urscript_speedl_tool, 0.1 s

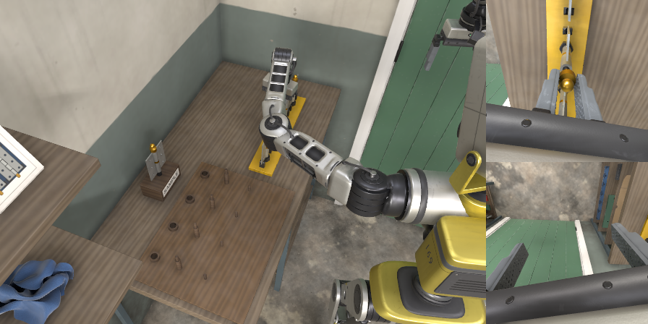R 553 605 852, 0 100 0, -99 0 11, 110. L 127 913 1033, 0 100 0, -86 0 51, 21. Base. Camera 1082, 0 76 65, 100 0 0

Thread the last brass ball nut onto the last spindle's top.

speedl(in_tool([0.000, 0.000, 0.000, 0.00, 0.00, 0.00]), a=5) # right
rq_move(0) # right
speedl(in_tool([0.000, -0.007, 0.031, 0.00, 0.00, 0.00]), a=5) # left
rq_move(255) # left
set_base([0.000, 0.000, 0.00])
